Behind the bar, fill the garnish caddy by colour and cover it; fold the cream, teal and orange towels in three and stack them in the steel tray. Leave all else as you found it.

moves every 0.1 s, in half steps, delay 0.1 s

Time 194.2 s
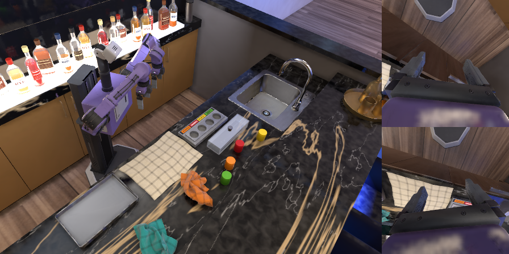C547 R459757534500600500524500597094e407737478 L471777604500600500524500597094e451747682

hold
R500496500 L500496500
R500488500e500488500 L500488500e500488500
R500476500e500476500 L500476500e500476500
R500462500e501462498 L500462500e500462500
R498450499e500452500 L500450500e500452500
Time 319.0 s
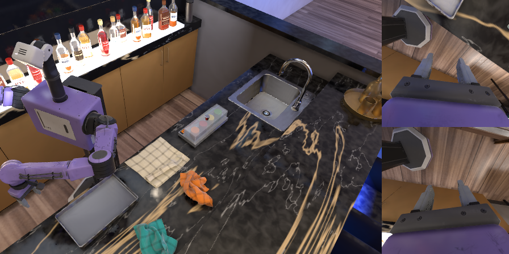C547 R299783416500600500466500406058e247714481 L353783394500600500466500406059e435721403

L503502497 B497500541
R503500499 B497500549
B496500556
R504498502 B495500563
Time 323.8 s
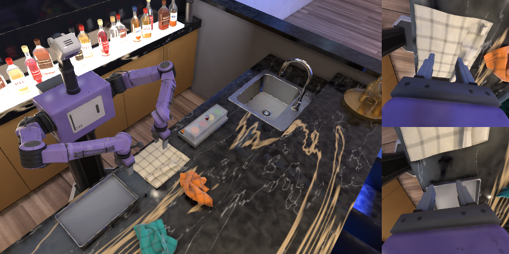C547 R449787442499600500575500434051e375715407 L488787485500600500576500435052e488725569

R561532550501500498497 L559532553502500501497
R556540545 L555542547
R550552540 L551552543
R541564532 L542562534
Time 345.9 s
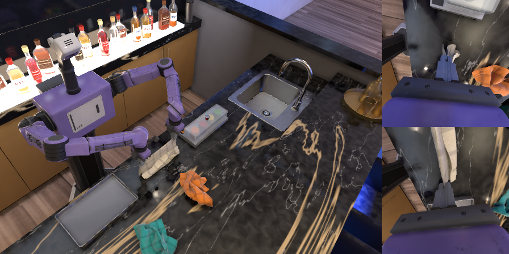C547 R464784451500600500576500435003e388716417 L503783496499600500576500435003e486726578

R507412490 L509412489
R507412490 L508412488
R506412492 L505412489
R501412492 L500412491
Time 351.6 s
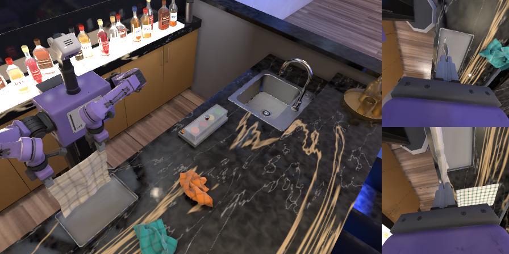C547 R386737387500600500575500434003e310712404 L425736432499600500576500435003e453699510

hold
hold
R498506504497498497500 L498506504497500497500
R496512505494498493500e484530493 L496514505494500493500
R493522506490498489500e475550488 L493524506490502489500
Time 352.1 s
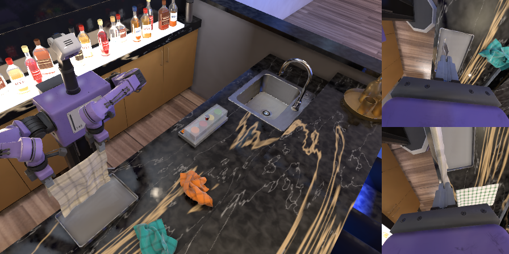C547 R386737387500600500575500434003e310712404 L425737432500600500576500435003e453699510

R491530505489500486500e471564487 L491530505487502485500
R494536504487500485500e472566489 L495536502488500483500
R497538501489500486500 L497538501489500486500
R503538497490500489500 L503540497491500487500
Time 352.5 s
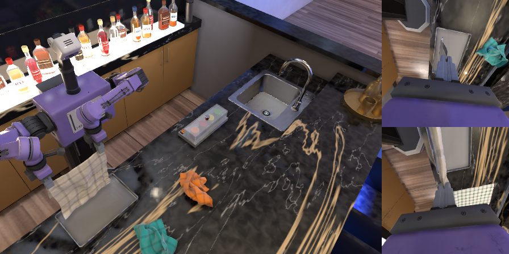C547 R385741388507600494575490435003e305721402 L424741433507600493575490434003e455699512

R507540494492500490500 L509540495492500490500
R513538491492500490500 L513540491491500491500
R515538487493500490500 L517536488493500492500
R520532485493500492500 L518532484494500493500
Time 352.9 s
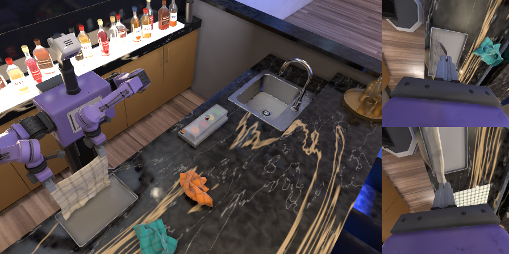C547 R386748387514598488575482436003e302728402 L425748432514598488574482435003e458701512

R523526479494500493500 L524526480494500493500
R528522477494500495500 L526522477
R529518476495500496500 L529518476495500496500
R529520476495500496500 L529520476495500496500
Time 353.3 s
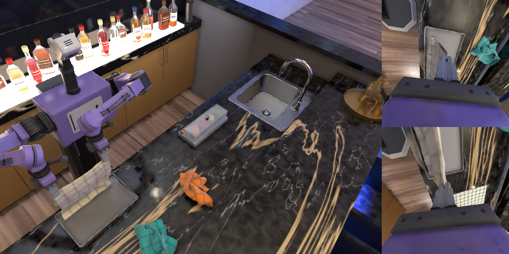C547 R389753384518597485574477437003e302730401 L428753429518597485573477436003e459703511

R529520476 L528522477
R526522477497500497500 L528524477497500497500
R525524478497500497500 L525524478497500497500
R523526479497500497500 L524526480497500497500
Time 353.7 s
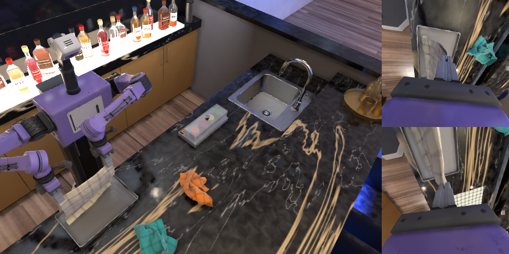C547 R395757380520597483573474437003e305728400 L434757425520597483573474437003e460706509

R524528480497500497500 L524528480497500497500
R522528481497500497500 L523528482
R522528481497500497500 L522528481497500497500
R522530481497500497500 L522528481
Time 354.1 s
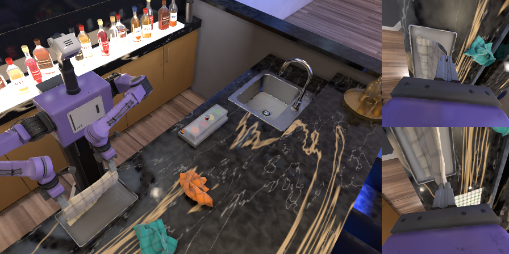C547 R398761377521596482573472437003e306728400 L437761422521596482572472437003e460708508

R523530479 L522528481
R523530479497500497500 L523530479498500499500
R524528480 L524530480496500498500
R523528482 L524528480497500497500
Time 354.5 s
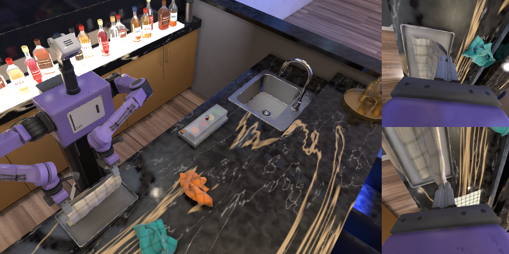C547 R402766373522596481572470438003e308728399 L441766418522596481572471437003e461711507

R523526482497500497500 L524528480
R523526479 L524526480499500497500
R523526479 L523526479
R523526478 L523526479496500498500
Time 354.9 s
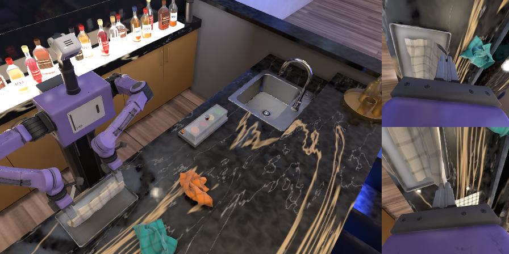C547 R406771370524595480572469438003e311727398 L445771415524595480572469437003e461714505

R524526480497500497500 L524528480
R524526480 L526528481497500497500
R524526480 L524526480
R522524481 L522524481
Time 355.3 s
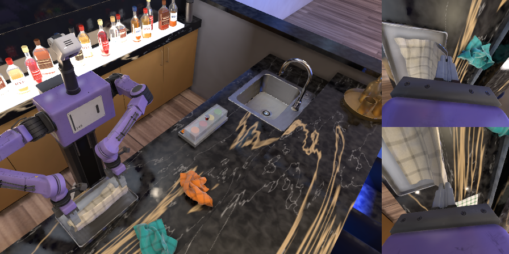C547 R410775367525595479572467438003e314727396 L449776412524595479571468438003e461718503

R519522482498500499500 L519522482498500499500
R516518485 L517518486
R511512490 L513512491
R507506494
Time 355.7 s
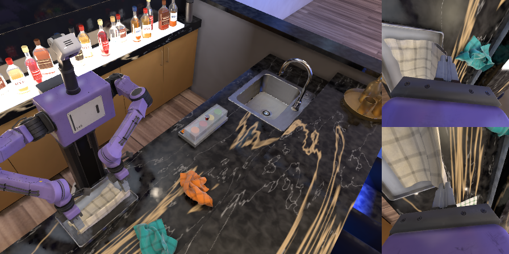C547 R414780363525594478571467438003e319726395 L453780408525594478571467438003e460721501

R503502499499500497500
L500500500499500497500
hold
hold
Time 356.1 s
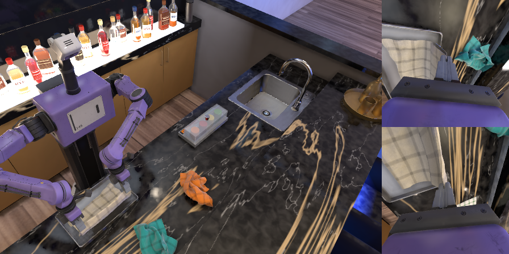C547 R414780363526594478571466439003e319727395 L453780408525594478571466438003e460722501

hold
R497492503499500502500 L496492505501500503500
R491482509501500503500 L491482509
R484470515 L484470515503500503500
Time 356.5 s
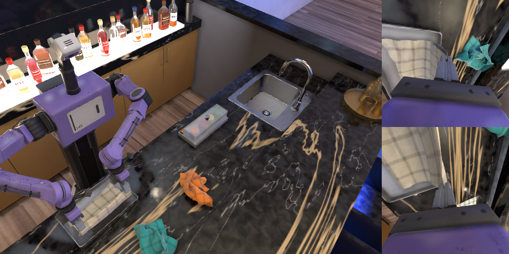C547 R414779363526594478571466439003e318726395 L453779408525594478571466438003e460721501

R477462521503500503500 L480464520503500503500
R475460522505500504500 L475458522505500504500
R475458522504500506500 L474458523
R475458522504500506500 L472458523505500504500
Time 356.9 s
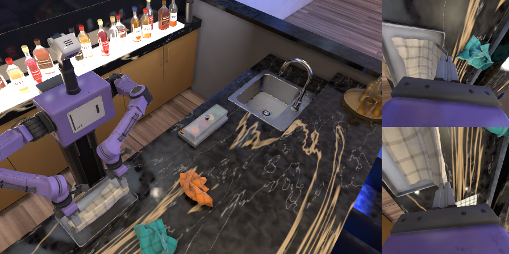C547 R411774366524595479572468438003e316726396 L450774411524595480572469438003e460718503

R474458523504500506500 L474458523505500504500
R474458523 L474458523505500504500
R473458525505500504500 L473458525505500504500
R473460525505500504500 L473460525505500504500
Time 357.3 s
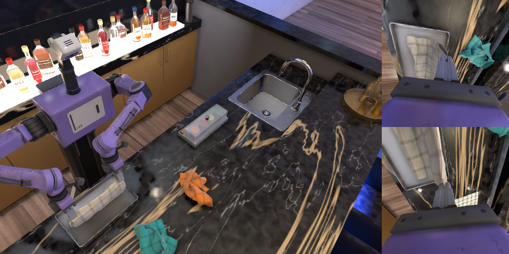C547 R406766370521596482573472437003e313724398 L445766415521596482572472437003e460713505

R473460525505500504500 L473460525505500504500
R474460523505500504500 L473460525504500506500
R474460523505500504500 L473460525
R472460523505500504500 L474460523505500504500
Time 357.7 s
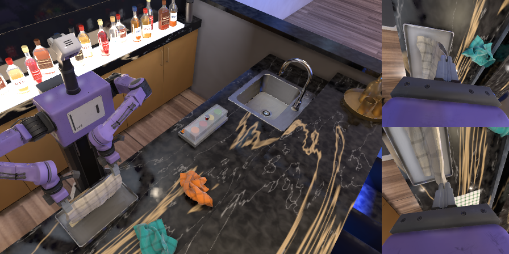C547 R402760374519597484573475437003e311724399 L441760419519597484573475436003e459710506

R474458523505500504500 L474458523505500504500
R475458522505500502500 L474456523505500504500
R475458522505500502500 L475458522505500504500
R475458522508500501500 L477458522
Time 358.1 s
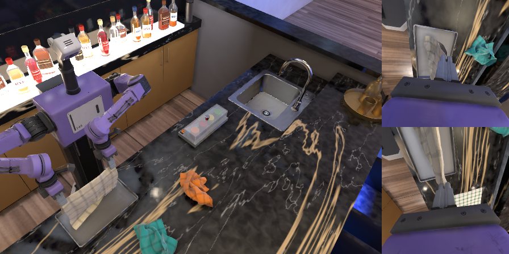C547 R397753377518598487574478436003e309723400 L436753423517598486573478436003e458706508

R474458523508500501500 L475458522505500504500
R474458523508500501500 L474458523503500503500
R471460524509498500500 L473460525504500506500
R471462526509498500500e490508502 L470464528504500506500
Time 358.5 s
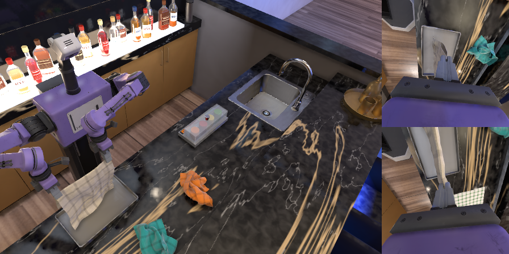C547 R392745382517598491574481435003e306722401 L431745427514598488574482435003e456702510

R467468529511498500500 L467468529504500506500
R464474530511500500500 L464476532505500504500
R461482533513500501500 L463482534505500504500
R460488535512500499500e481530502 L460488535505500504500
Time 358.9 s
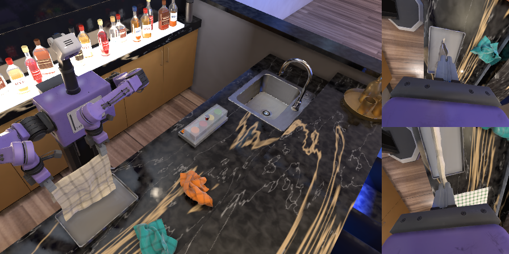C547 R387740387518598498574485435003e303725402 L426741432511599490574485435003e455699512

R459494536512498499500 L459492536505500504500
R459496536512498499500 L459496536505500504500
R457498536512498499500 L459498536505500504500
R457496536512500499500 L461498537505500504500
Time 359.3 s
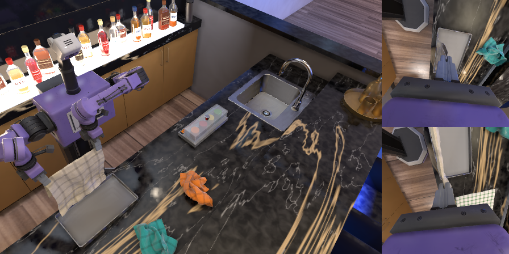C547 R380740393519598504575488435002e300731403 L419740438509599493575489434003e456698513

R459498536512500499500 L461498537505500504500
R459500536511500500500 L458500538505500504500
R460504535510498502500 L461504537506500505500
R467516529506498505500 L465518533
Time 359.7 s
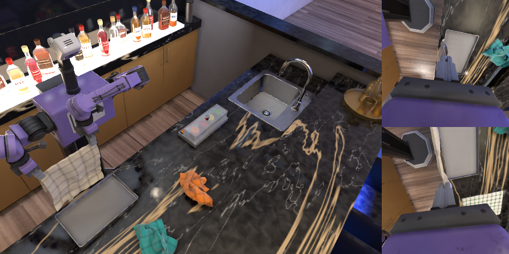C547 R373740399520598510575492434002e296737404 L412740444506600495575492434003e456697514

R474530523505498504500 L473532525505500504500
R481544518504500506500e484534510 L481544518505500504500e509512495
R486548511 L488546512e519526491
R490534507 L492534507503500503500e515522491
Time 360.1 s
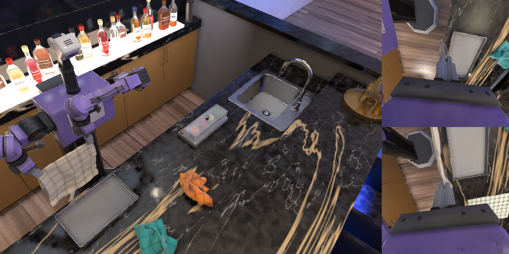C547 R369745402518598512575495435002e294742405 L408745447504600497575495434003e458699514

hold
R499504502 L499506502
hold
hold
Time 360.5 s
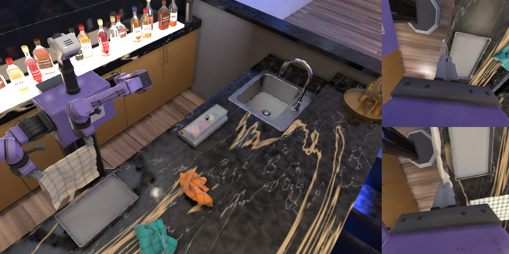C547 R368748402517598513575496434002e293745406 L407748448503600498575496434003e459702513

L502500501
hold
hold
R500516500502500501500 L502516501
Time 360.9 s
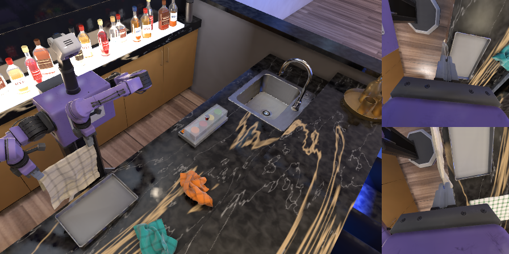C547 R368748402517598513575496434002e293745406 L407748448503600498575496434003e459702513

R500534500503500503500 L499534502501500503500
R500550500 L499550502503500503500
R500554500503500503500 L500554500
R501552498503498503500 L503554499503500503500
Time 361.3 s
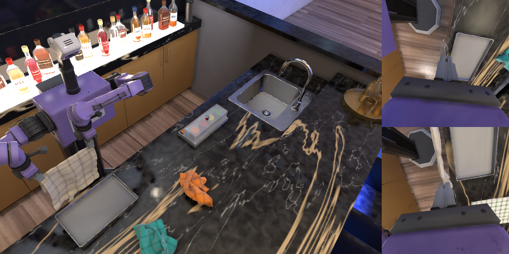C547 R368755402515598514575498434002e291748407 L407755448501600499575498434003e462705511

R503550497 L505550498
R515536487498500504500 L517536488
R528522477492500503500 L530520478499500497500
R539508467488502501500 L539508467498500495500
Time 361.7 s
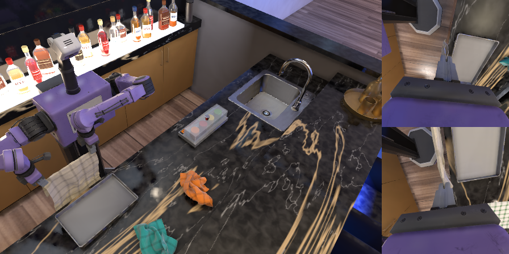C547 R369761401514598515576499435002e291750408 L408761446500600499575499434003e463709510

R543504464487500501500 L543504464496500494500
R543504464487502499500 L543504464494500493500
R541504464487500499500 L543504464493500492500
R543504464487502499500 L543504464493500492500
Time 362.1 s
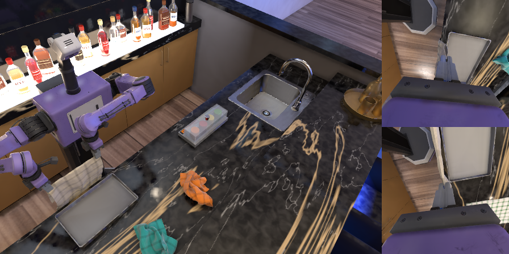C547 R377762395513599507575495435002e295743405 L416763440504600497575495434003e463709510

R543504464486500498500 L543504464493500492500
R543506464486502498500 L543508464494500493500
R543506464486500496500 L543508464494500493500
R543508464488502497500 L540508465493500492500
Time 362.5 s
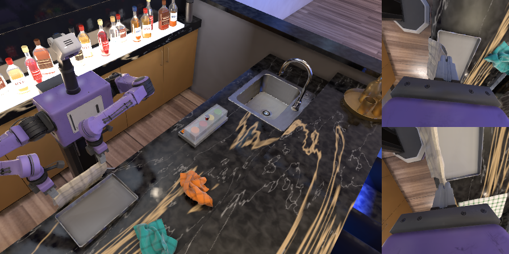C547 R383763390514599500575490435003e298739403 L423763435508599494575490434003e463709510

R541508464489500495500 L540508465493500492500
R541510464489500495500 L540510465493500492500
R543510464487500494500 L541512464493500492500
R542514466487502494500 L543514464493500492500
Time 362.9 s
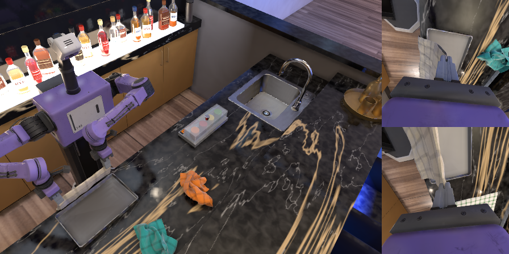C547 R390765384516599494575484435003e301734401 L429765429512599490574484435003e462710508

R542516466487502494500 L540516465492500490500
R540518465487502494500 L540518465492500490500
R537520466487500494500 L539520467492500490500
R537520466487500494500 L539520467493500492500
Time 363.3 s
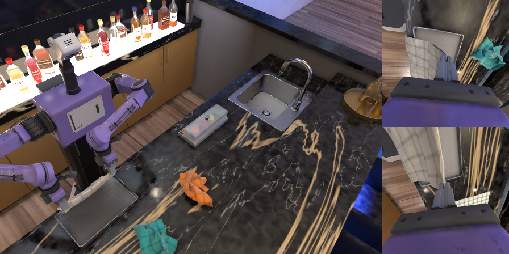C547 R397768378519597487573478436003e305731399 L436768423517597486573477436003e462712507

R537522466489500495500 L539522467493500492500
R539522467492500494500 L539522467494500493500
R538522469494500495500 L536524468494500493500
R538522469494500493500 L538522469494500495500
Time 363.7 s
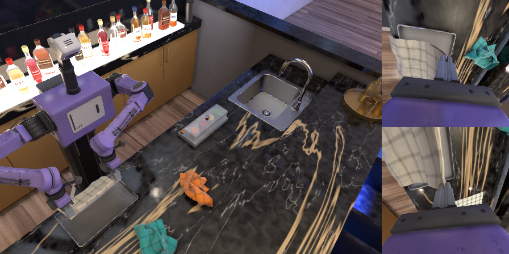C547 R404771372521596482573472438003e309729398 L443771417521596482572472437003e462715505

R536522468494500495500 L536524468494500495500
R536524468495500496500e529500489 L536524468495500496500
R536524468495500496500 L536524468495500496500
R533524471 L533522471497500497500
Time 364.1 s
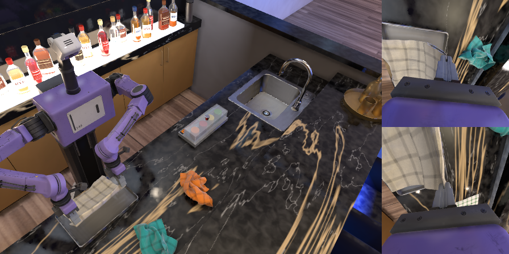C547 R410775367524595479572469438003e314728396 L449775412524595479571468437003e461718503

R529520474495500496500 L531522475497500497500
R523516479497500497500 L523516479
R517512486 L517512486
hold
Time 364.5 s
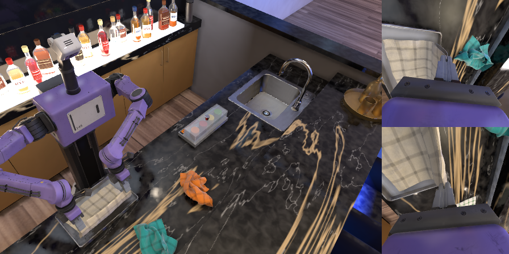C547 R415779362525594478572466439003e319728395 L454779407525594478571467438003e460721501

hold
hold
R500500500 L500500500
hold
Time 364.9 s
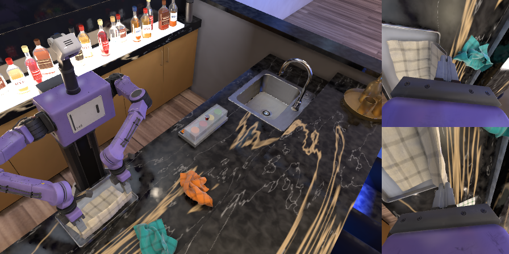C547 R416779362526594478571466439003e320728394 L454780407526594478571466438003e460722500

hold
hold
hold
hold
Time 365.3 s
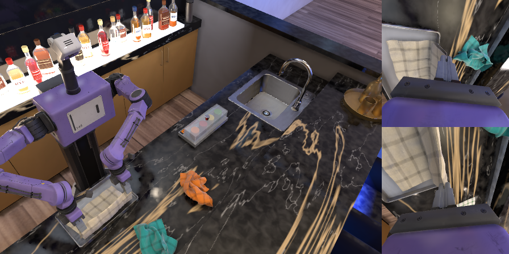C547 R416780362526594478571466439003e320728394 L455780407526594478571466438003e460722500

hold
hold
hold
hold
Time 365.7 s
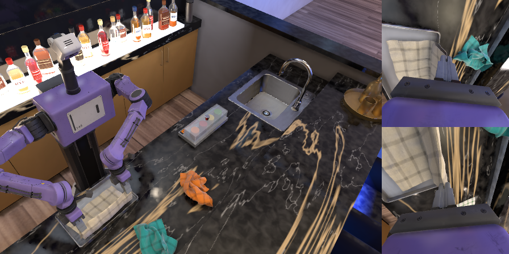C547 R416780362526594478571466439003e320728394 L454780407526594478571466438003e460722500

hold
hold
hold
hold
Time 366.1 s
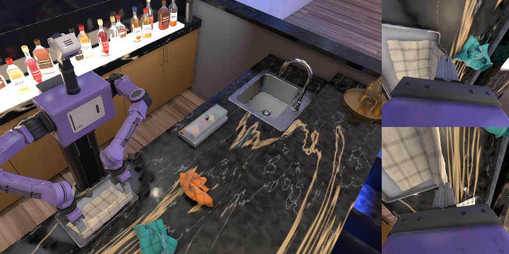C547 R416780362526594478571466439003e320728394 L455780407526594478571466438003e460722500

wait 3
R499500502 L499500502
R496500505 L495500506
R490500508 L491500511
R482500516 L484500517
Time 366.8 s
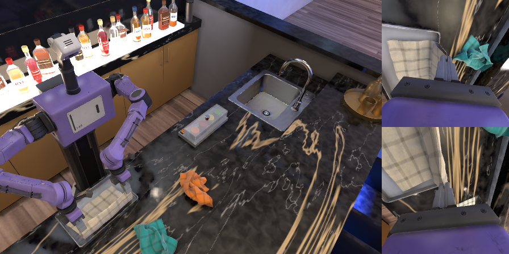C547 R415780362526594478571466439003e320728394 L454780407526594478571466438003e460722500

R477502521 L477502521
R474504523 L474504523
R474506523 L474506523
R476510524 L477510522
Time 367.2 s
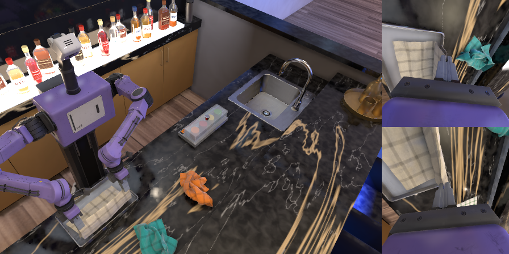C547 R412780365526594478571466439003e316729395 L451780410526594478571466438003e462721502

R477516521 L477516521
R481522518 L481522518
R483526514 L482528516
R484528515 L485528513
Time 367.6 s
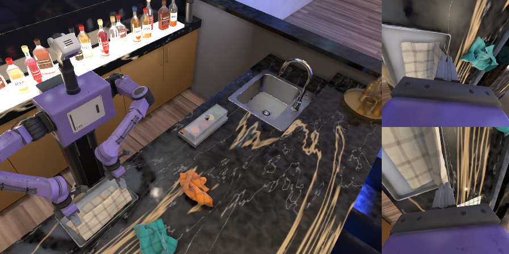C547 R408782368526594478571466439003e312732396 L447782413526594478571466438003e463721503

R485528513 L485528513
R484526515 L484526515498500499500
R482526516499500497500 L482526516
R482526516497500497500 L481526518497500497500
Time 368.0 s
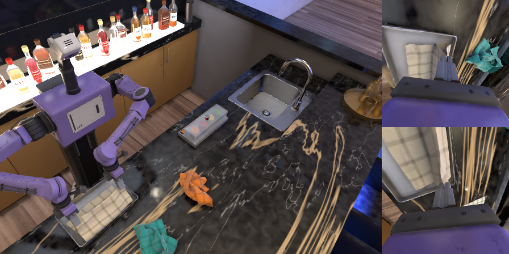C547 R405788371526594478571466439003e308735397 L444788416526594478571466438003e464723504

R482526516 L481526518e501498503
R482524516495500496500 L481524518497500497500
R481524518495500496500 L482524516495500496500
R481522518494500495500 L482522516494500495500
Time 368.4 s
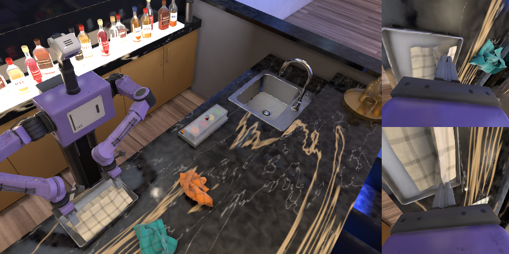C547 R403791373528593476571464439003e305738399 L441791418527593476570464438003e465723504

R481522518494500493500 L482522516494500493500
R482520516494500493500 L482520516494500493500
R484518515496500494500 L484518515496500494500
R486512511495500496500 L488514512495500496500
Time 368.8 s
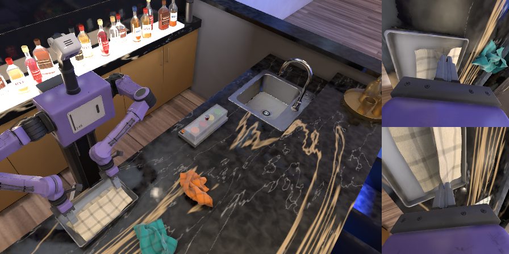C547 R399796376531591473569458441003e298743402 L438796421531591473569459440003e465723504

R491508509497500497500 L491510509497500497500
hold
R499502502
hold
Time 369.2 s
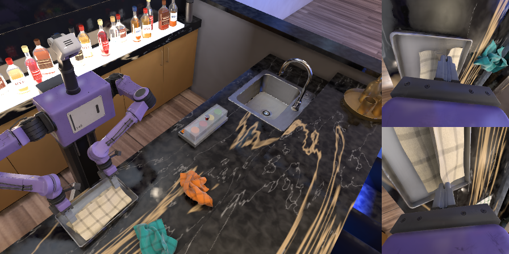C547 R398797378533590472568456441003e296745404 L436797422533590471568457441003e465723504

hold
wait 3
R503496497 L503494497
R508490493 L508490493502500501500
R515482487501500503500 L515482487503500503500
